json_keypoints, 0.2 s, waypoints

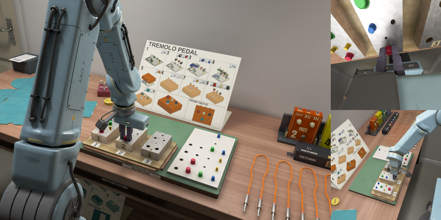R 446 60 938, 1 0 -100, -1 -100 0, 12. Base. Camera -200 -325 1441, 82 32 -47, 39 -92 6
{"arm": {"points": [444.9, 59.8, 1058.0, 446.3, 76.4, 938.1, 446.0, 44.2, 938.0]}, "base": [0.0, 0.0, 0.000]}

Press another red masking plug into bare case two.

{"arm": {"points": [445.9, 60.1, 1057.0, 446.4, 80.0, 937.0, 446.1, 40.6, 936.9]}, "base": [0.0, 0.3, 0.000]}
